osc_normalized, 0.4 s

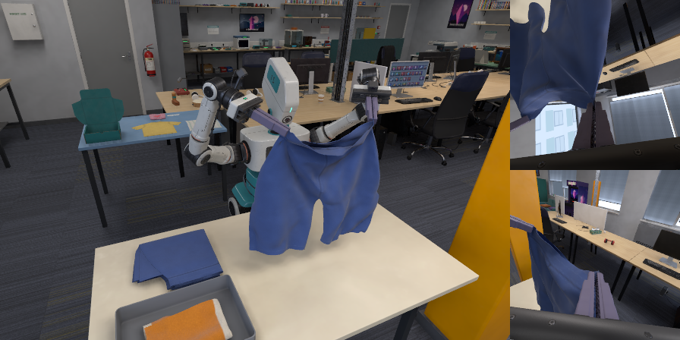R 570 -266 1336, 74 57 -37, 61 -79 0, 4. L 586 61 1334, 73 -57 -38, 61 79 0, 3. Base. Camera 1289 -700 1635, -80 38 -46, 42 91 1

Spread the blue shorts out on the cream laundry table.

[0.002, -0.002, 0.003, 0.000, 0.000, 0.000, 0.90, -0.005, -0.001, 0.003, 0.000, 0.000, 0.006, 1.00, 0.000, 0.000, 0.000]
